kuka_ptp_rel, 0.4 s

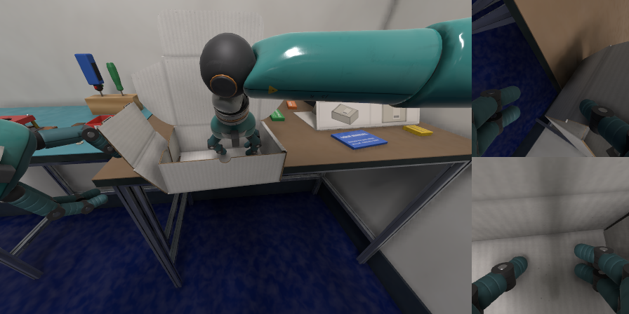R joints 69 28 -66 91 -147 86 -15, 546 -44 822, 51 -9 -85, -2 -100 9, 48, tips 0 -33 145, 12 33 146, -12 33 147. L joints 12 45 -13 135 -141 69 8, 414 189 871, 60 -38 -71, 55 -44 71, 62, tips 0 40 146, 12 -39 147, -12 -40 147. Torso joints 474. Base. Head -6 35. Camera 193 -9 1044, 82 -8 -57, -10 -99 0

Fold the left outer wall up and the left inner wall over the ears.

R: PTP_REL {A1 0.02, A2 -0.02, A3 -0.01, A4 0.03, A5 -0.02, A6 0.06, A7 0.03}
R: GRIP(63.5)
L: PTP_REL {A1 10.12, A2 -8.68, A3 -7.54, A4 2.29, A5 -8.65, A6 14.20, A7 11.88}
L: GRIP(54.7)
L: SET_thumb({thumb_x 0.0, thumb_y -5.8, thumb_z -1.0})
L: SET_index({index_x 0.0, index_y 4.3, index_z -1.0})
L: SET_middle({middle_x 0.0, middle_y 5.0, middle_z -1.0})
